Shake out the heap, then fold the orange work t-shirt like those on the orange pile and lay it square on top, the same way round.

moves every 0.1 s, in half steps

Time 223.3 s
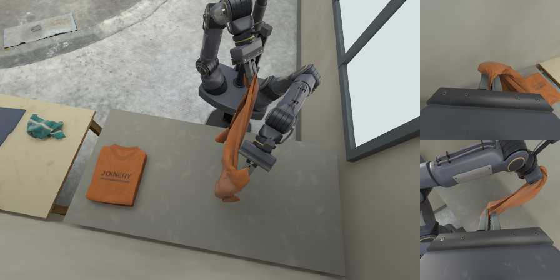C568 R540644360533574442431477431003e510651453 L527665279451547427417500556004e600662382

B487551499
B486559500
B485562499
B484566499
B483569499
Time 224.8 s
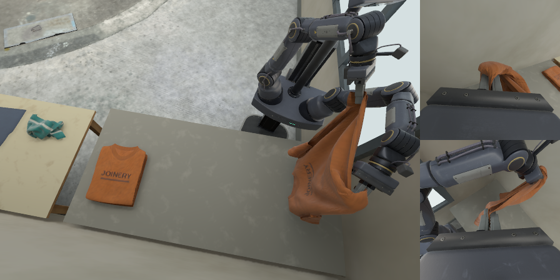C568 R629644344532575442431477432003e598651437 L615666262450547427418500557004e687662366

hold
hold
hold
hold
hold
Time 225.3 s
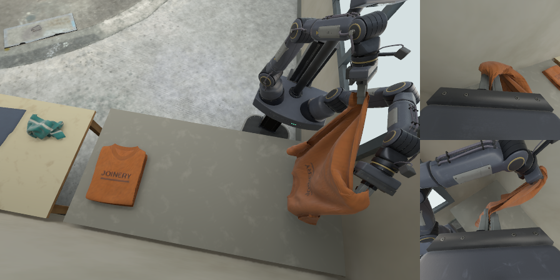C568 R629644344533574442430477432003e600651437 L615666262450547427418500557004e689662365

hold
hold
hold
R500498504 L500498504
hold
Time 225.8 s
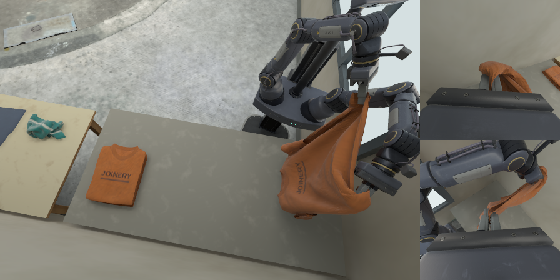C568 R630644344532574442430477432003e600651437 L616666262450547427418500557004e689662365

R500498504
hold
hold
hold
hold
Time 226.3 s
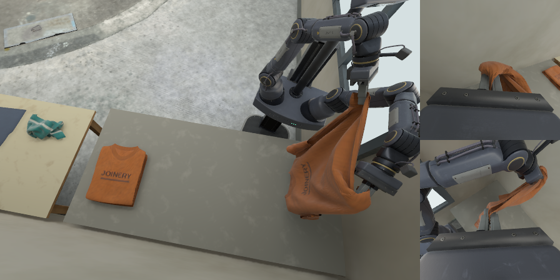C568 R630644344532574442430477432003e600651437 L616666262450547427418500557004e689662366

R500498504
L499498502
hold
hold
hold
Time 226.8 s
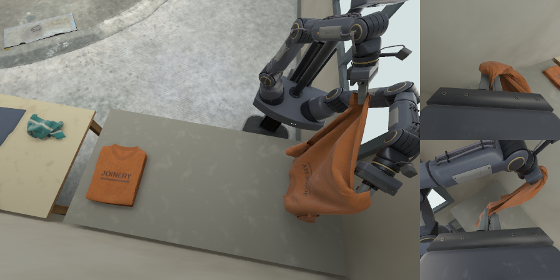C568 R630644344532574442430477432003e600651437 L616666262450547427418500557004e689662365

hold
hold
hold
hold
hold
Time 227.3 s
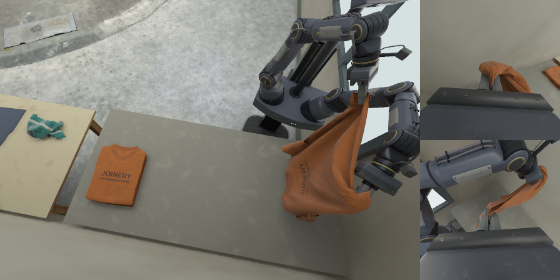C568 R630644344532574442430477432003e600651437 L616666262450547427418500557004e689662365

hold
hold
hold
hold
hold
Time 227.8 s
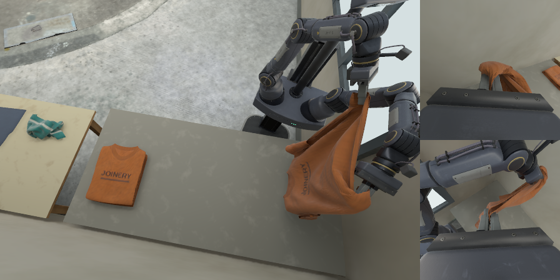C568 R630644344532574442430477432003e600651437 L616666262450547427418500557004e689662365

hold
hold
hold
hold
hold
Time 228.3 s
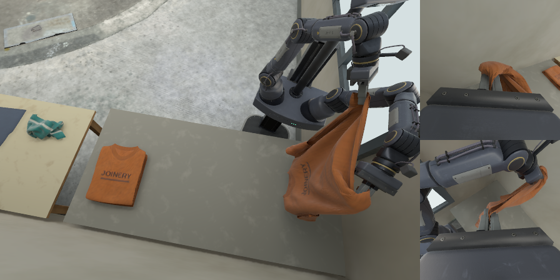C568 R630644344532574442430477432003e600651437 L616666262450547427418500557004e689662365

hold
hold
hold
hold
hold
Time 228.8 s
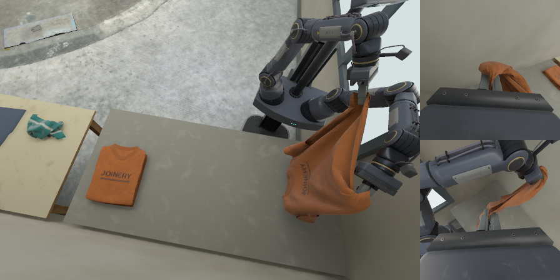C568 R630644344532574442430477432003e600651437 L616666262450547427418500557004e689662365

hold
hold
hold
hold
hold
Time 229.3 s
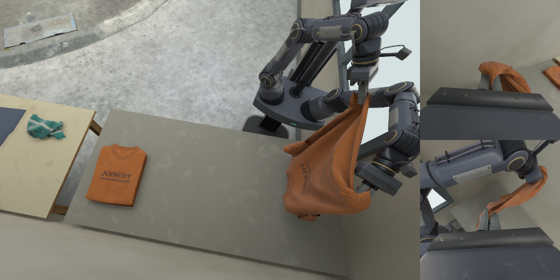C568 R630644344532574442430477432003e600651437 L616666262450547427418500557004e689662365

hold
hold
hold
hold
hold
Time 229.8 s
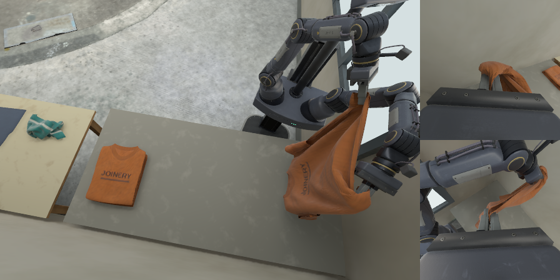C568 R630644344532574442430477432003e600651437 L616666262450547427418500557004e689662365

hold
hold
hold
hold
hold
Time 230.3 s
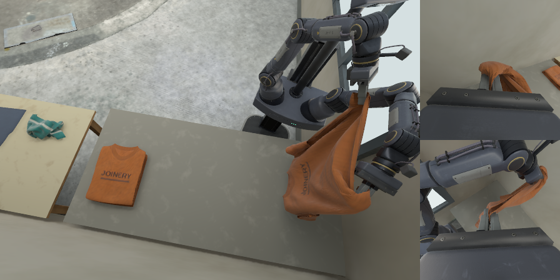C568 R630644344532574442430477432003e600651437 L616666262450547427418500557004e689662365

hold
hold
hold
hold
hold
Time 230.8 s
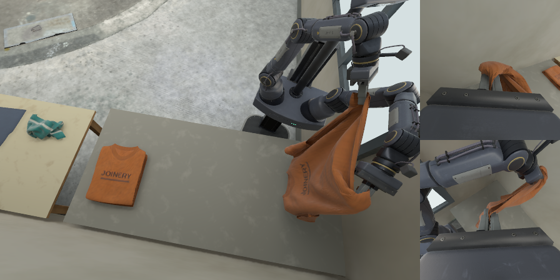C568 R630644344532574442430477432003e600651437 L616666262450547427418500557004e689662365

hold
hold
hold
hold
hold
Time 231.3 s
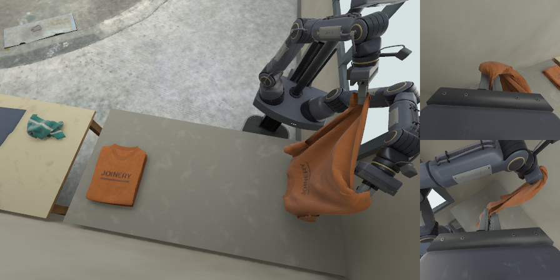C568 R630644344532574442430477432003e600651437 L616666262450547427418500557004e689662365

hold
hold
hold
hold
hold
hold
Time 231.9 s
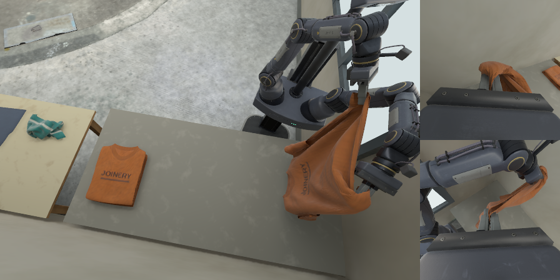C568 R630644344532574442430477432003e600651437 L616666262450547427418500557004e689662365

hold
hold
hold
hold
hold
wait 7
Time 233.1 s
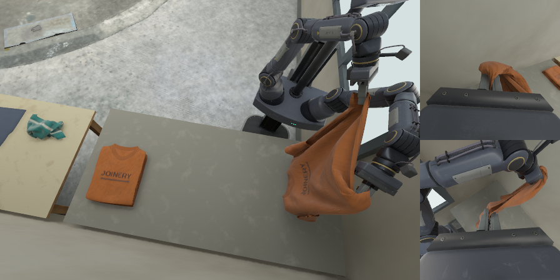C568 R630644344532574442430477432003e600651437 L616666262450547427418500557004e689662365

hold
hold
hold
R488514505 L486514504500500500500
R475532504500498500500 L471534502
R457550505500496500500 L455556501501502498500
